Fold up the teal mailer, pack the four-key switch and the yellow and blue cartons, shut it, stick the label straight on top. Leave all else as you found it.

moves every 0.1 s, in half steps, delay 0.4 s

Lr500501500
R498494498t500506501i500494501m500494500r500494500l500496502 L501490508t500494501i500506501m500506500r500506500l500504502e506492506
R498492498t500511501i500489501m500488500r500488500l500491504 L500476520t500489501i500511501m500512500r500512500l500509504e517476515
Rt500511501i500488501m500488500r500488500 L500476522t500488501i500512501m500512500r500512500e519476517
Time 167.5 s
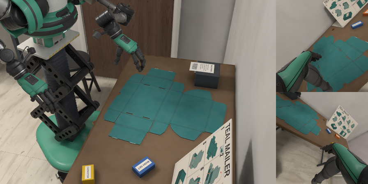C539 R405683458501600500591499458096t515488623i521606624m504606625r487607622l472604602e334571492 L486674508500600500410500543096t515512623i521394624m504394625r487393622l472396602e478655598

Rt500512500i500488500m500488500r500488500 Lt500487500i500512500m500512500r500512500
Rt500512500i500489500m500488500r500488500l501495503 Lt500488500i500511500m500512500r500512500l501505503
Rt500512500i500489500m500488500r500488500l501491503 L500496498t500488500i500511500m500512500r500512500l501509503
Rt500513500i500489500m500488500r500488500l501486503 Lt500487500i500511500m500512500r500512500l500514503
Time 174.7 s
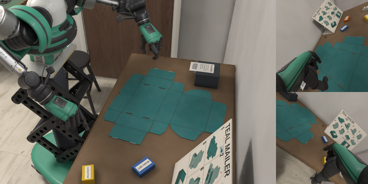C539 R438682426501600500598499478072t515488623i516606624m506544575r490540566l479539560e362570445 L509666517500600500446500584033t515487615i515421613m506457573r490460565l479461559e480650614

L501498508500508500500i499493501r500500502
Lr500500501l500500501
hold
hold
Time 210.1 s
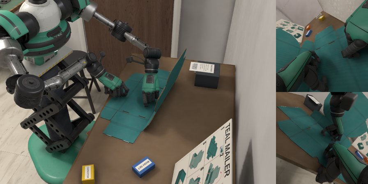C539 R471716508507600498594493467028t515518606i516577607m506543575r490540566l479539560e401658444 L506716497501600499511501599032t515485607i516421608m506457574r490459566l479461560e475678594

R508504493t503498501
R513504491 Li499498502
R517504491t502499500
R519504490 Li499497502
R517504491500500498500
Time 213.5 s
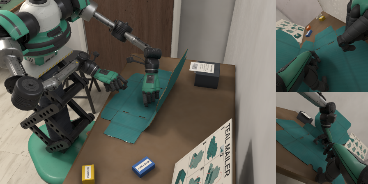C539 R473708506535593487587462469029t516516607i516577608m506543575r490540566l479539560e399659443 L507716497501600499511501599032t515485608i516420608m506457574r490459566l479461560e475677594

R502502500
Li500497502
Li499497502
R502506498502500506500
R502512498507500517500e504488498 Li499497503
R502516496510500527500
R500516498510500529500
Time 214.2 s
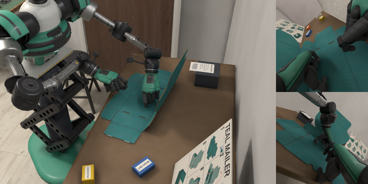C539 R474708506535593487587462469029t516516607i516577608m506543575r490540566l479539560e399660443 L507716497501600499511501599032t516485608i516420608m506457574r490459566l479461560e475677594

R500520498508500527500
R502520498508500521500
R502520498505500516500
R502520498505500510500
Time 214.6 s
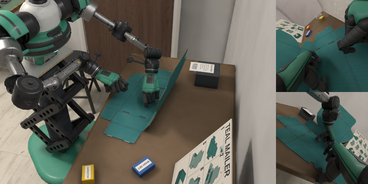C539 R473711506522597492592476468029t516516607i516577608m506543575r490540566l479539560e400658443 L507716497501600499511501599032t515486608i516421609m506457574r490459566l479461560e475677594

R506518498502500506500
R512510493
R515506491
R519506490
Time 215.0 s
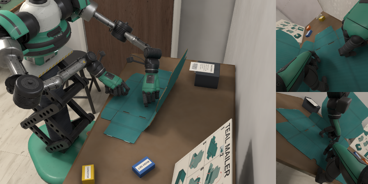C539 R472715506508600497594491467029t516516607i516577608m506543575r490540566l479539560e400658444 L507716497501600499511501599032t515486608i516421609m506457574r490459566l479461560e475677594

R515504493498500494500
R512502493495500484500i500501500e498500498
R508500493492500477500
R508500495492500475500t501503499 Li499497502
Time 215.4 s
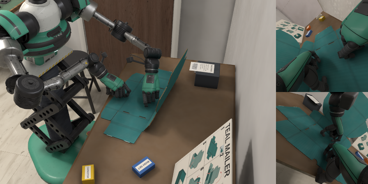C539 R474716506506600498594493467029t516516607i516577608m506543575r490540566l479539560e401658444 L507716497501600499511501599032t515485608i515421609m506457574r490459566l479461560e475677594

R508502495492500479500
Lt504503502i500497501
Rt501504498
hold
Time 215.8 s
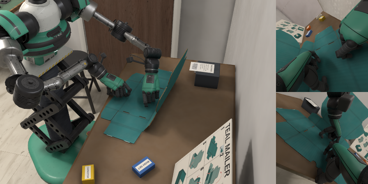C539 R475715505517598494593482468031t516514608i516578608m506543575r490540566l479539560e400659444 L507716497501600499511501599032t515485608i515421609m506457574r490459566l479461560e475677594

Rt501505498
R513504493500502494500
R513500493497502490500 Lt503504502
R513496493495502488500t501505498
R513494493495500486500
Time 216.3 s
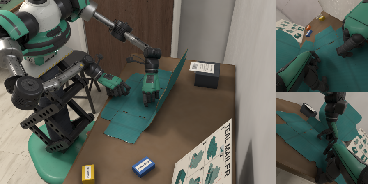C539 R474715505523597492592475469030t516515607i516578608m506543575r490540566l479539560e399660444 L507716497501600499511501599032t515485608i515420609m506457574r490459566l479461560e475677594

R514490495497500486500
R513488493497502484500
R513486493495502484500t499506497
R512486493495500488500i500499500e504494500 Li500498502
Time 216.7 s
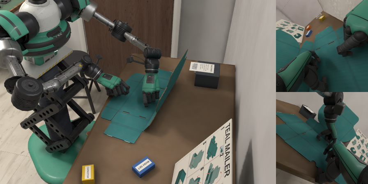C539 R475714505529595490590469469030t517515607i516578608m506543575r490540566l479539560e399660444 L507716497501600499511501599032t514485608i515420609m506457574r490459566l479461560e475677594

R513482493495500488500
R515480491497502488500t498503498 Li500499502
R515486491497502490500
R513492493 Lt505503502
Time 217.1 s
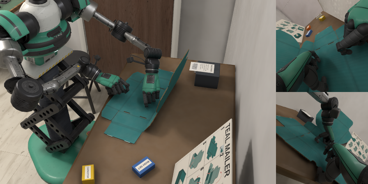C539 R475711505537592487587461470028t517517607i516578608m506543575r490540566l479539560e399661443 L507716497501600499511501599032t514485608i515420609m506457574r490459566l479461560e475677594

hold
Rt499502499 Li500500502
Lt505502502
R512494493
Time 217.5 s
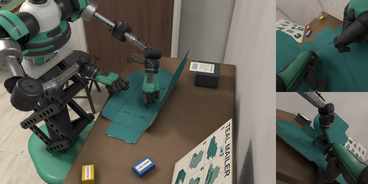C539 R476709505542589485584455471027t516518606i516577608m506543575r490540566l479539560e399660443 L507716497501600499511501599033t514486608i515419609m506457574r490459566l479461560e475678594

R515488491500502500500t499502499
R519482490500502502500t499502499
R523478488t499502499 Li500501503
R525478486500502500500 Li500501502
R527478482500502502500t500502499
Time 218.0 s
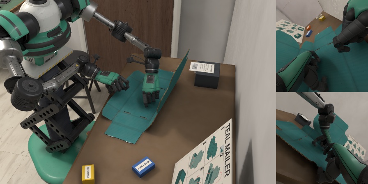C539 R477708505542590485585456470028t516517606i516577608m506543575r490540566l479539560e399660443 L507716497501600499511501599033t515486608i515419609m506457574r490459566l479461560e475678594

R528480476e499478492 Li500501502
R528484472500500502500 Lt504501502
R527488466502502502500 Lt504501501
R523492462502502504500 Li500502501
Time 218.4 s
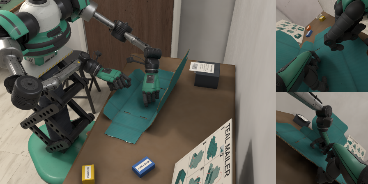C539 R479703503540590486585457470028t516517607i516577608m506543575r490540566l479539560e400657443 L507716496501600498511502599033t515486608i515420609m506457574r490459566l479461560e475678594

R521494460500500504500t496495505i499505505
R519496456500500506500t496494506
R514500453503500508500t495494505
R512502449503500510500
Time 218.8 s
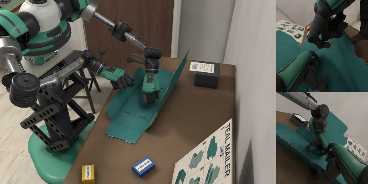C539 R483700498538592487586460469027t518518606i516577608m506543575r490540566l479539560e398654441 L507716496501600498511502599033t515486608i515420609m506457574r490459566l479461560e475678594

R512504447503500510500t496500501e477480486 Li501503501
R516504449505500508500e483480489
R525508456503500508500t497503500
R535514465503500508500t497504499
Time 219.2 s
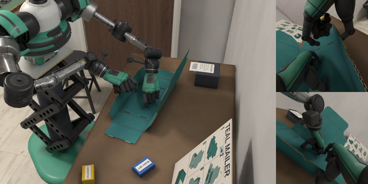C539 R486700490532594488588466469038t515509613i515582613m506543575r490540566l479539560e394651438 L507716496501600498511502599033t516486608i515420609m506457574r490459566l479461560e475678594

R540520471502500506500
R538526475500500506500t496504498 Lt503500501i500504501
R521516486500500502500t497504498
R494492500498500496500t497504498
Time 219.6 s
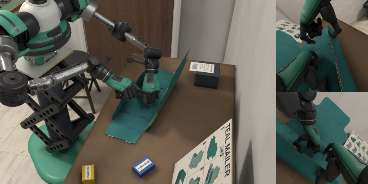C539 R490701482526596491590472468039t516509613i515582613m506543575r490540566l479539560e393649437 L507716496501600498511501599033t516486608i515420609m506457574r490459566l479461560e475678594

R473480510497500492500
R463480519497500492500t499503499 Lt503500502
R462490525497500492500t500502500e488498495
R464498533498500494500t501501500
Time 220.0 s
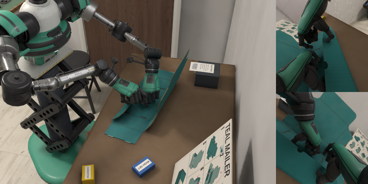C539 R492703480525597491591474468036t513512612i515582613m506543575r490540566l479539560e394649437 L507716496500600498511502599032t516485608i515420609m506457574r490459566l479461560e475678594

R469506537498500494500t502500500 Li501504501
R471516538t502500500
R472514528504502500500t502499501 Lt502500501
R475502510510502503500t502498501
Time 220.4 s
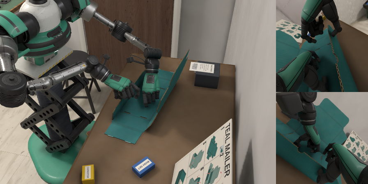C539 R484700485530595489589468468034t512514611i515582613m506543575r490540566l479539560e391649436 L507716496500600499511501599032t516486608i515420609m506457574r490459566l479461560e475678594

R479484488519504509500 Lt502500502
R480466469525506514500
R479458458531506516500t500501500i500498500
R479460456533504515500t500506499i501493499m500500498r500500499l500500499e432462477 Li500504502
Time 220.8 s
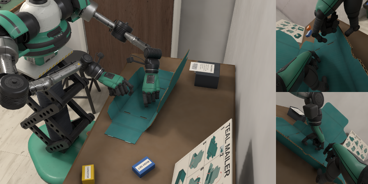C539 R478702491531595492589468466035t515513612i515582613m506543575r490540566l479539560e390652436 L507716496500600499511501599032t516485608i516420609m506457574r490459566l479461560e475678594

R483470455535502511500t500502499i500498500m500501500r499500500l500499500e428468481
R486480453537500505500t500506499i501495499m500500498r500500499l500500499e427478488 Lt501500502
R488490451536498501500t500509498i501491498m500500497r500500497l501500497
R490494451536496499500t501512498i502489497
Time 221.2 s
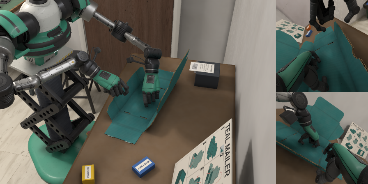C539 R473694485521597511590486458033t515514612i515580613m506543574r490540566l479540560e378646432 L507716496500600499511501599032t516486608i516421609m506457574r490459566l479461560e475677594

R493498460528496498500t501508498m500500497r500500497
R496500480514498497500t501495497i500506497m500500503r500500502l500500502 Li500503501
R502500496504500500500t499488499i498512499r500500502l500500502 Lt501499501
R502502500t499489500 Li500502501
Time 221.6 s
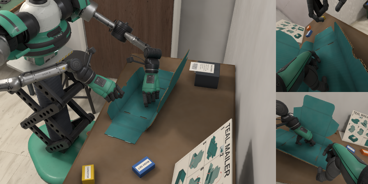C539 R469691476519591537590498457019t515523610i517570610m506543571r490540563l479539557e362642430 L507716496500600498511501599032t516486608i516421609m506457574r490459566l479461560e475678594

Rr500500502l500500502
hold
R504524498l500500501
R506562498
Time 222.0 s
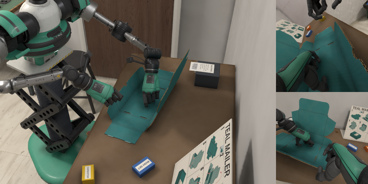C539 R469690474520588542591500458030t515516608i516578609m506543574r490540565l479539558e359642430 L507716496500600498511501599032t516486608i516421609m506457574r490459566l479461560e475678594

R512580495
R521572488
R537548481
R553522480500500500500e544506503
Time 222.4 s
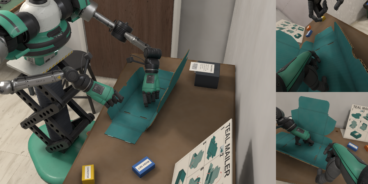C539 R469696473520588542591500458032t515515608i516580609m506543574r490540566l478539560e360644430 L507716496500600498511501599032t516485608i516421609m506457574r490459566l479461560e475678594

R563506487
R566500501 Li500502500
R562502521
R555500540
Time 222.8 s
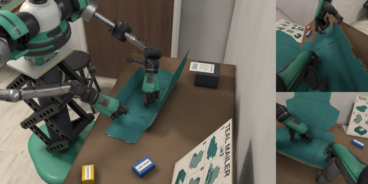C539 R476707470519588543591500458032t515514608i516580609m506543574r490540566l478539560e367648430 L507716496500600499511501599032t516485608i516421609m506457574r490459566l479461560e475678594

R540500555t508502499 Lt501500502i500501501
R521504563t511504499 Li500499502
R509506541t516504499 Li500497502
R508506499t517505499e502498500 Lt504500502i499495502
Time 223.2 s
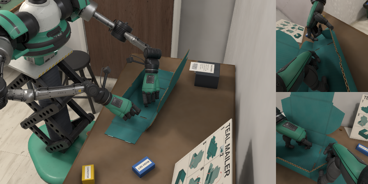C539 R488706473519589543591501459035t506512608i516580609m506545576r490540566l478539560e379649432 L507716497501600499511501599030t514485607i516423608m506457574r490459566l479461560e475677594

R501506466t519505499 Li499494503
R486504451t517507497m500497498 Lt505501502i499493503
R480504443t509505497m500499499 Li499493503
R484502429t504502499m500500501 Lt505502502i498492503
